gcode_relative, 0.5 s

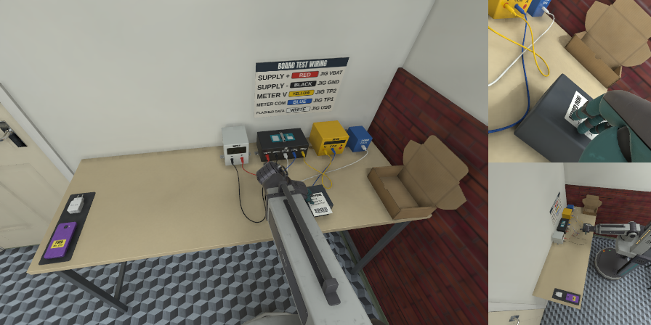R 565 -30 86, 0 -5 -100, 19 -98 5, 93, tips 15 -13 120, 21 107 118, 3 100 123, -13 109 118, -29 104 97. Base. Head 0 46. Camera 34 171 849, 69 0 -72, 0 -100 0

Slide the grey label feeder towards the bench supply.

G91 G1 X13.0 Y-32.2 Z12.3 A3.1 B0.7 C0.2 S93.1
M100 (thumb) 0.4 -16.2 -10.0
M100 (index) 0.0 16.2 -11.6
M100 (middle) 0.4 27.1 -13.8
M100 (ring) -0.1 14.1 -10.8
M100 (little) -2.3 13.4 -13.3
